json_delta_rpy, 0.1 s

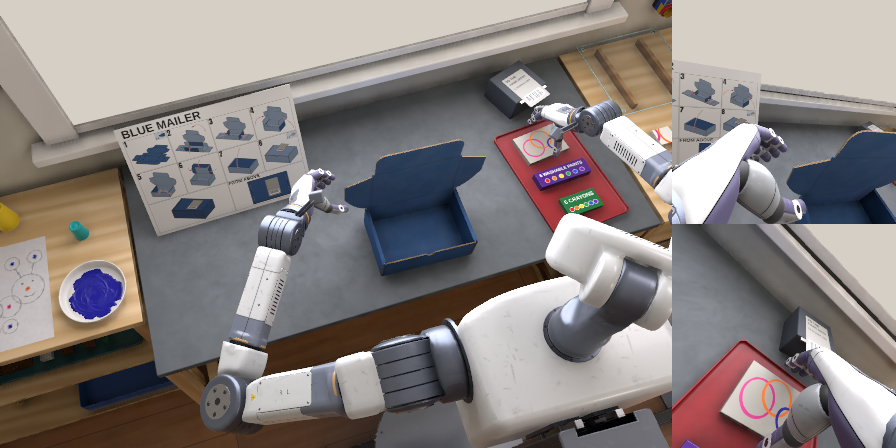R 668 -392 55, 0 0 -100, 98 18 0, 96, tips 15 -12 123, 21 106 124, 4 106 125, -13 107 122, -28 103 103. L 535 219 227, 12 -76 -64, -99 -16 -1, 67, tips 15 -6 124, 21 -88 125, 4 -88 125, -12 -88 121, -27 -90 109. Base. Camera -97 369 1349, 44 -11 -89, -24 -97 0

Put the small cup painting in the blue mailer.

{"right": {"position": {"x": 0.0, "y": 0.3, "z": -9.2}}, "left": {"position": {"x": -0.1, "y": 0.0, "z": 0.4}}}
